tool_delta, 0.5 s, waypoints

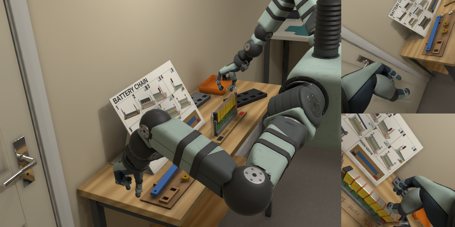R 179 664 1583, -5 100 1, -87 -4 48, 28, tips 12 19 104, 20 60 105, 6 60 105, -8 34 55. L -139 629 880, 0 100 -1, 64 -1 -77, 16, tips 13 -19 105, 13 -60 105, 5 -36 62, -9 -34 55. Base. Camera 1623, -3 43 90, 100 7 0

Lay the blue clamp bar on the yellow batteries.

R703519496503499495512t501494500i500506500m500505500r500500501 L499500501500500500501t500500500i500501500m500500500r500500499 B500500500
